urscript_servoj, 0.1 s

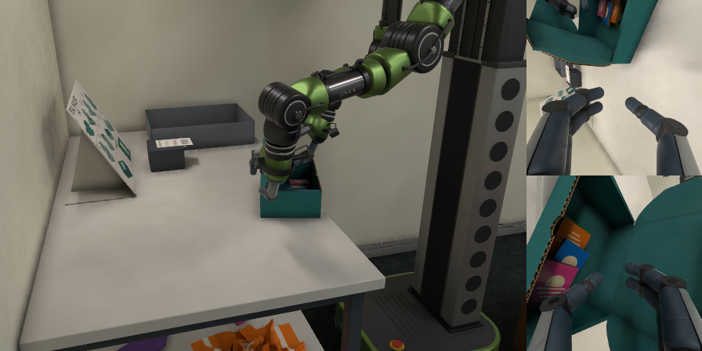R joints -35 -7 96 -4 -74 15, 494 21 914, 77 29 -56, 53 20 83, 30, tips 0 -24 145, 12 23 147, -12 23 147. L joints 16 36 46 10 -84 -104, 652 261 957, 4 -76 -65, -3 64 -76, 30, tips 0 24 145, 12 -22 146, -12 -23 147. Torso joints 778. Base. Camera 932 1227 1375, -26 -89 -38, -96 28 0
servoj([-0.6041, -0.1177, 1.6697, -0.0686, -1.2851, 0.2588]) # right
rq_move(194) # right
set_thumb([0.000, -0.024, 0.145]) # right
set_index([0.012, 0.023, 0.147]) # right
set_middle([-0.012, 0.023, 0.147]) # right
servoj([0.2841, 0.6292, 0.8079, 0.1688, -1.4702, -1.8225]) # left
rq_move(195) # left
set_thumb([0.000, 0.024, 0.145]) # left
set_index([0.012, -0.022, 0.146]) # left
set_middle([-0.012, -0.023, 0.147]) # left
set_torso([0.778])
set_base([0.000, 0.000, 0.0000])

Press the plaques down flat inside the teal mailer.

servoj([-0.5823, -0.0978, 1.7379, -0.0826, -1.4876, 0.1204]) # right
set_thumb([0.000, -0.025, 0.145]) # right
set_index([0.012, 0.024, 0.147]) # right
servoj([0.2841, 0.6305, 0.8052, 0.1685, -1.4690, -1.8225]) # left
rq_move(194) # left
set_index([0.012, -0.022, 0.147]) # left
